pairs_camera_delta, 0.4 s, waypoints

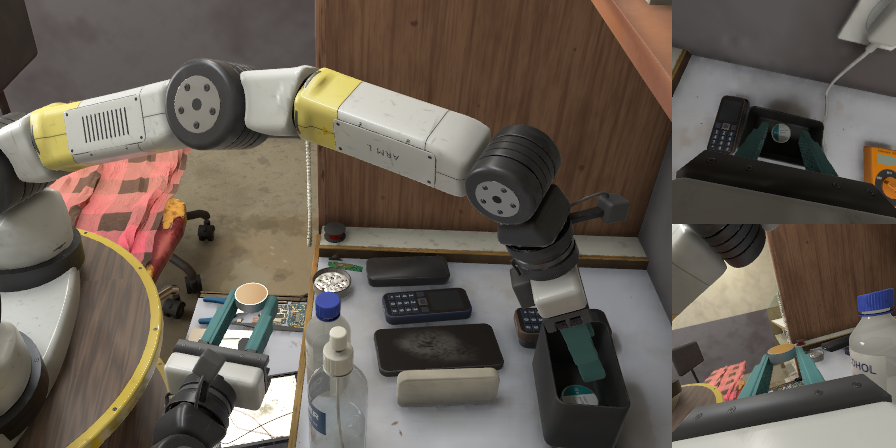R -108 105 916, 23 -58 78, 97 14 -19, 40. L 289 145 824, 45 74 50, -9 60 -80, 53. Camera 834, 0 -80 -60

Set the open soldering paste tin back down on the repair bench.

R: position x=+0 y=+0 z=+0 grip=-10 | L: position x=-61 y=-46 z=+0 rotation rx=-0.2 ry=+1.0 rz=-1.4
